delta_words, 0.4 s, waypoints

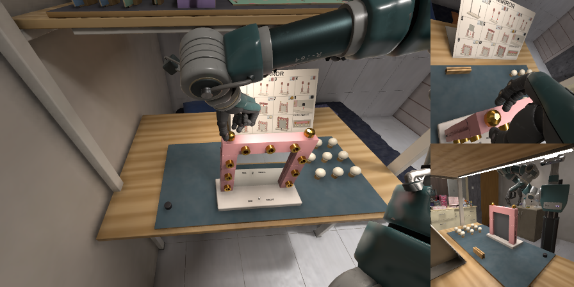R 41 291 337, 0 100 0, 64 0 77, 31, tips 14 23 124, 24 70 125, 7 69 125, -10 41 58, -22 40 53. Base. Head -17 45. Camera 593, 0 71 71, 100 0 0

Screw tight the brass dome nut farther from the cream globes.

R right 2 down 1 near 1 ccw 48 open 1t501499501i500501500m500501500r500499506l500499504 B500500500
